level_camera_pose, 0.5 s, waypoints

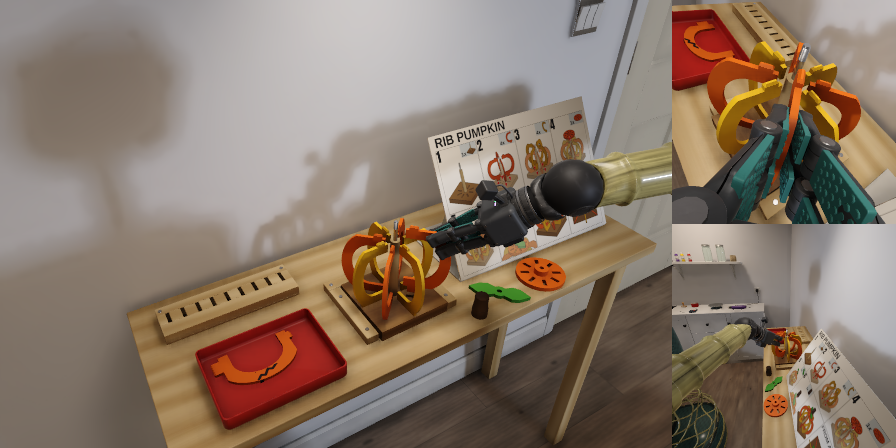R 171 568 743, -78 59 21, 26 1 96, 6. Camera 730, -2 58 82, 100 3 0
R543642436422559521526501596006

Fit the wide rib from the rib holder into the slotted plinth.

R542646436422559521526500596000
